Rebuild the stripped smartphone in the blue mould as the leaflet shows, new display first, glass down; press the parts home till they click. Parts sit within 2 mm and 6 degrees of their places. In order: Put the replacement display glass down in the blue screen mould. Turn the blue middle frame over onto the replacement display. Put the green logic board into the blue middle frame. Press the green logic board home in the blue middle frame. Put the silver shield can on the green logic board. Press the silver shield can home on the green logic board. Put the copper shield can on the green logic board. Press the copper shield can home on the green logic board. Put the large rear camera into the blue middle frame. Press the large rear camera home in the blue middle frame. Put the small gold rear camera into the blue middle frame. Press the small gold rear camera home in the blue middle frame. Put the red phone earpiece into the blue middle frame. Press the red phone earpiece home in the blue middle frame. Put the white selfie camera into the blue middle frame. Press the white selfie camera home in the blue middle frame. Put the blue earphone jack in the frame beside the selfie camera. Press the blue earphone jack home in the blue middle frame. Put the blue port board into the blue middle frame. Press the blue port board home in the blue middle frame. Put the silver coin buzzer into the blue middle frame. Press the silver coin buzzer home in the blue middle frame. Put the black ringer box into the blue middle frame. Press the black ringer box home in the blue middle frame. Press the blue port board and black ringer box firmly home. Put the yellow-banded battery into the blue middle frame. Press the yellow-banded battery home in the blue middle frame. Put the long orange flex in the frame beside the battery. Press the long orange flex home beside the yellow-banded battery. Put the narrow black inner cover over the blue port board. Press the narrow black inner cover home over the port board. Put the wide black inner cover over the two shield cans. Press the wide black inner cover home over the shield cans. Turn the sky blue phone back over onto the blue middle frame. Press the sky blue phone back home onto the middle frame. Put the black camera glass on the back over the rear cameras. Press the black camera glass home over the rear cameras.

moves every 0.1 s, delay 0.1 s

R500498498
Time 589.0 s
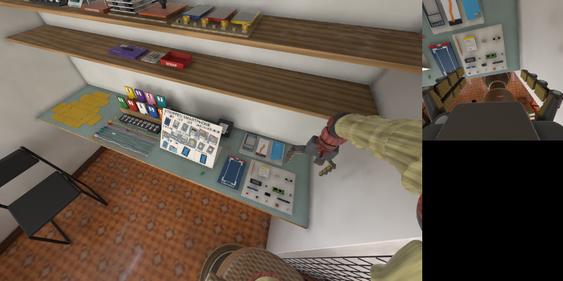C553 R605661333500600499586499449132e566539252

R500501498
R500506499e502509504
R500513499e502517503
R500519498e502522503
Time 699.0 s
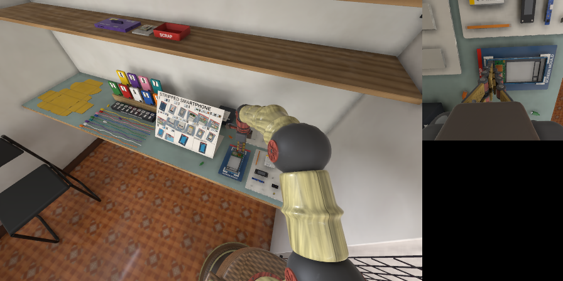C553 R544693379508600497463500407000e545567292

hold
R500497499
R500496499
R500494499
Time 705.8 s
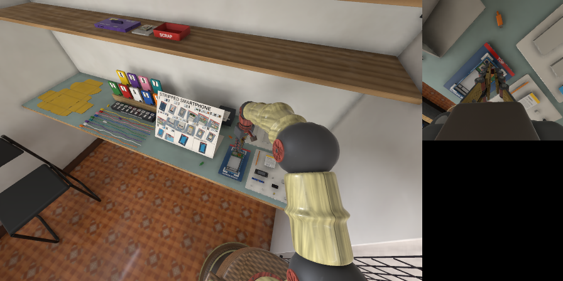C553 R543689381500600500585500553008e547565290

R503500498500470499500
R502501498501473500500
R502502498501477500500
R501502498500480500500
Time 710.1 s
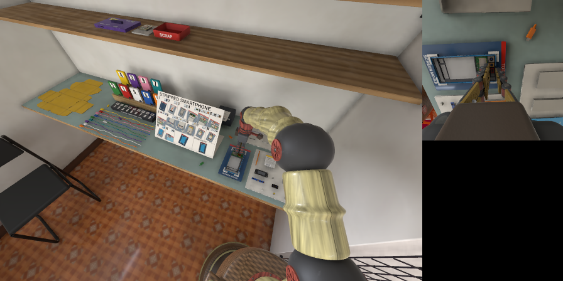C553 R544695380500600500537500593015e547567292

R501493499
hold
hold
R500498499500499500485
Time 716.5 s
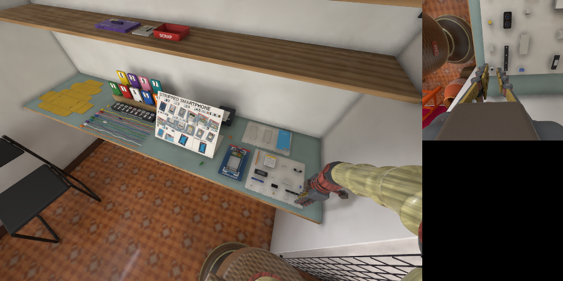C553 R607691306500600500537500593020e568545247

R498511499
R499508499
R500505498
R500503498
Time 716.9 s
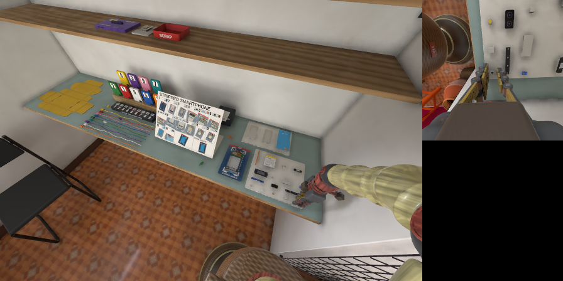C553 R606696306500600500537500593020e570547249

R500501499
R500500499
hold
hold
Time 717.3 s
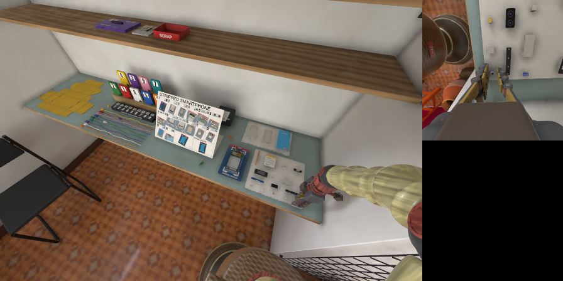C553 R606697306500600500537500593020e570547250

R500499499500500500488
hold
hold
hold
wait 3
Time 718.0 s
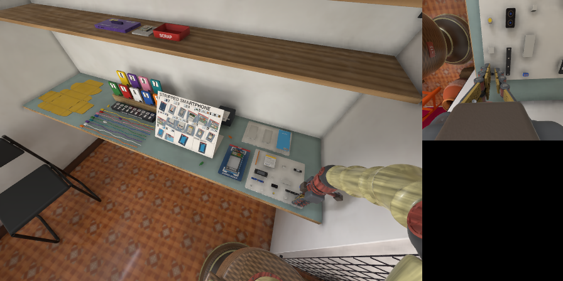C553 R606697306500600500537500593009e570547250

hold
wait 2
R500495499
R499491499
R497485502
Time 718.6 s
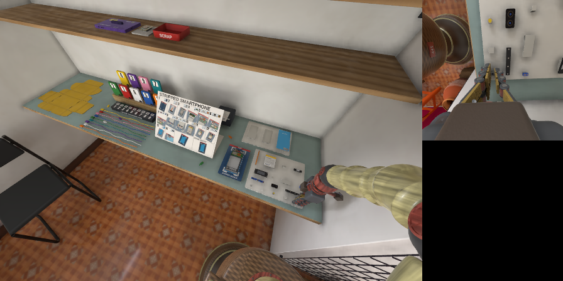C553 R606696306500600500537500593009e570547250

R494482507
R485483519
R475487530
R467492540
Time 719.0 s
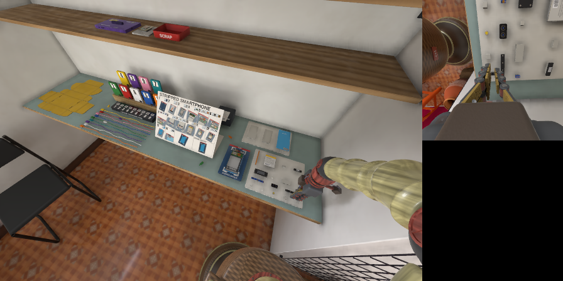C553 R601690313500600500537500593009e567545249

R462496547
R459498549
R458499549
R459498549
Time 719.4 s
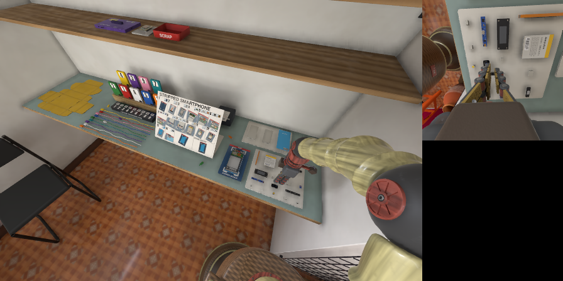C553 R584689333501600499537501593009e563547258

R459498549
R459499549
R459499549
R459498549
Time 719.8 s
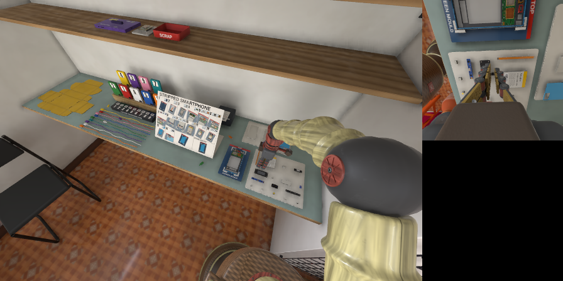C553 R567689354501600499537501593009e557552272

R460499548
R466500542
R473501533
R481502523
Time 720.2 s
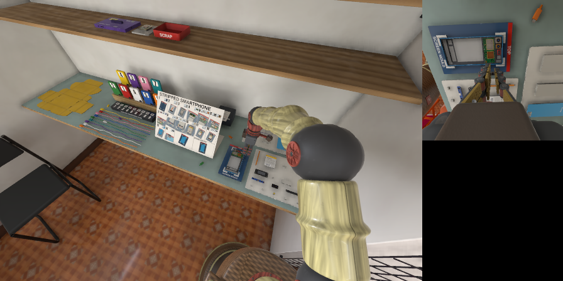C553 R551689373501600499537501593009e551560285

R487503516
R494505508
R498506501501500501500
R500503499
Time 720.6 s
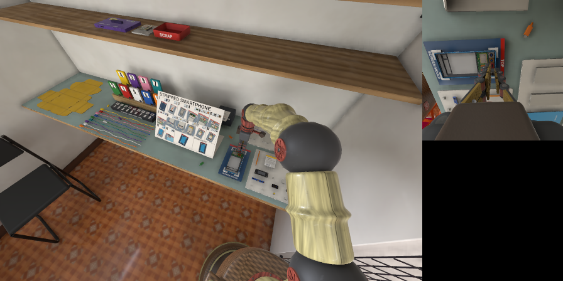C553 R546691379501600499537500593009e548565291

R501501499
hold
hold
hold
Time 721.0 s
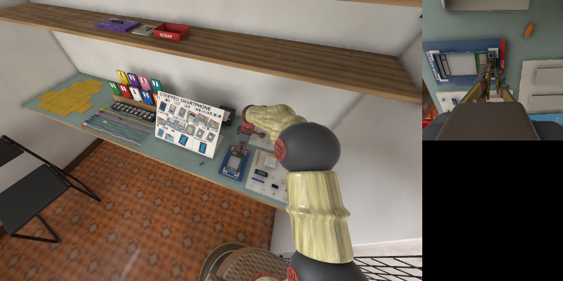C553 R546693380500600500537500593009e548565291

R500498498
hold
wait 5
R500501499
R500504499
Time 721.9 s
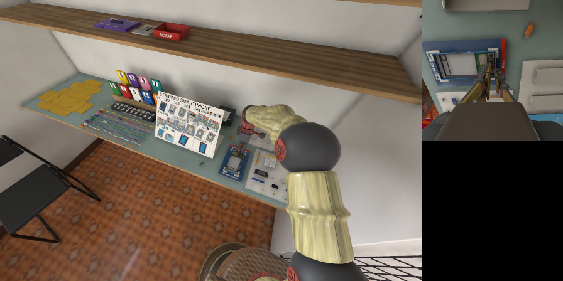C553 R546693380500600500537500593009e548565291

R500504499
R501502499
R501501498
R500501498
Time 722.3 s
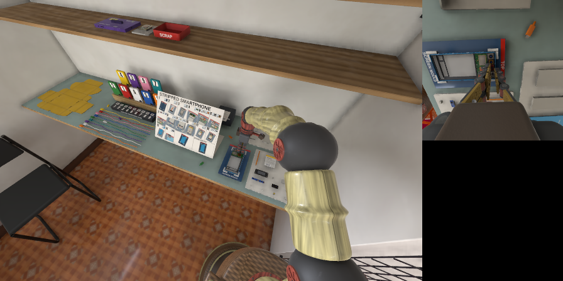C553 R546695380500600500537500593009e548566292

hold
hold
R501498499
hold
hold
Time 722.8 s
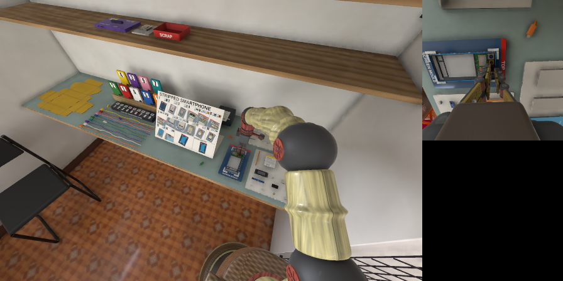C553 R546696380500600500537500593009e548567292

hold
R500498498
R500498498500500500507
hold
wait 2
